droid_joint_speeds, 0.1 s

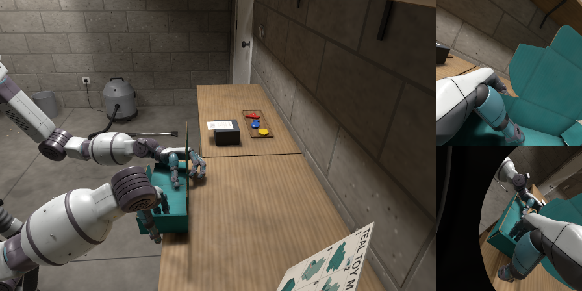R joints 50 30 -12 92 67 -94 -71, 724 -265 903, 21 -3 -98, 4 100 -3, 79, tips 21 8 153, 30 109 155, 5 106 154. L joints 39 11 -21 88 47 -21 32, 829 -27 897, 37 -85 -38, -92 -26 -30, 55, tips 23 9 153, 29 -53 143, 6 -80 154. Torso joints 501. Base. Camera 835 -928 1568, 8 85 -51, 100 -9 1

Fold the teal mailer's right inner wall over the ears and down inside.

[0.08, -0.04, -0.06, -0.12, -0.01, -0.04, 0.02, 0.33, 0.000, 0.000, 0.000, 0.000, 0.000, 0.000, 0.011, 0.016, 0.001, 0.00, 0.00, 0.00, 0.00, 0.00, 0.00, 0.00, 0.40, 0.000, 0.000, 0.000, 0.000, 0.000, 0.000, 0.000, 0.000, 0.000, 0.000, 0.000, 0.000, 0.00]
